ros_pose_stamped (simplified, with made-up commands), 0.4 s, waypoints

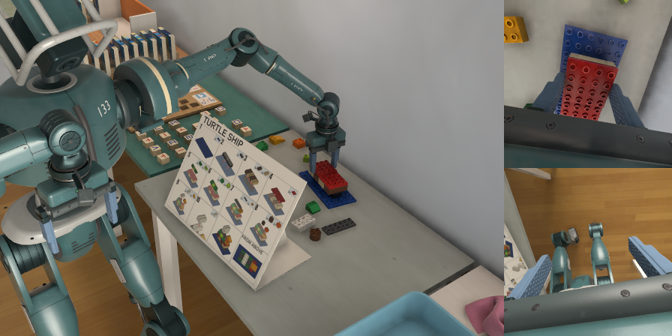R 329 -125 1112, 0 0 -100, 0 -100 0, 110. L 228 700 821, 1 0 -100, 35 94 1, 63. Base. Camera 1105 -446 1795, -59 57 -57, 69 73 1
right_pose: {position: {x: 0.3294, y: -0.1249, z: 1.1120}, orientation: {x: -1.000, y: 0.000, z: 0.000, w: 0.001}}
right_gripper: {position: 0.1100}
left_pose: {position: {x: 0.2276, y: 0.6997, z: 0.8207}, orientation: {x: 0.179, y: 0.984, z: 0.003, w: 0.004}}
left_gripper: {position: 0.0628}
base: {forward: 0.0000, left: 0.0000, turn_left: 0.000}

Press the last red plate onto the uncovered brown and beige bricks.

right_pose: {position: {x: 0.3299, y: -0.1236, z: 1.1119}, orientation: {x: -1.000, y: 0.000, z: 0.000, w: 0.000}}
left_pose: {position: {x: 0.2277, y: 0.6997, z: 0.8024}, orientation: {x: 0.179, y: 0.984, z: 0.002, w: 0.000}}
left_gripper: {position: 0.0500}
